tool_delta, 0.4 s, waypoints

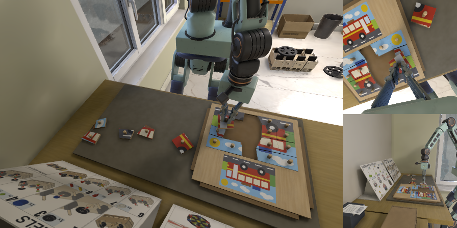R 170 487 355, 0 100 -1, -88 1 47, 11. Base. Camera 576, -6 78 62, 100 7 0

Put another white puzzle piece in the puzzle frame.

R472466521500499513489 B501500500
